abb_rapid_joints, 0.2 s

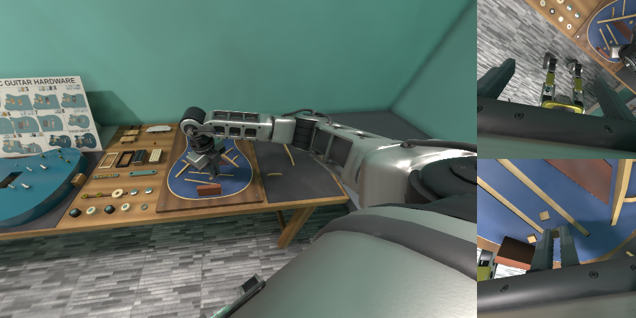R joints 63 30 -72 91 -114 102 37, 449 -149 57, -7 -13 -99, 34 -94 10, 11. L joints 148 15 -132 58 146 -106 30, 459 159 497, 0 0 -100, 0 -100 0, 110. Torso joints 420. Base. Head -31 46. Camera 109 -41 491, 59 -35 -72, -51 -86 0
T_ROB_R: MoveAbsJ [62.7,29.6,-72.3,90.8,-114.1,102.0,37.0], vmax, fine, tool0;
T_ROB_R: g_MoveTo 10.8;
T_ROB_L: MoveAbsJ [148.2,14.8,-132.1,58.3,146.0,-105.5,29.6], vmax, fine, tool0;
T_ROB_L: g_MoveTo 110.0;
Set_torso [419.7];
Set_base [0.0,0.0,0.0];
Set_head [-30.9,46.4];

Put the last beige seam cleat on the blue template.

T_ROB_R: MoveAbsJ [63.5,25.7,-73.9,85.3,-114.8,100.8,35.5], vmax, fine, tool0;
T_ROB_R: g_MoveTo 0.0;
T_ROB_L: MoveAbsJ [148.1,14.8,-132.0,58.1,146.1,-105.7,29.6], vmax, fine, tool0;
Set_head [-30.8,46.3];
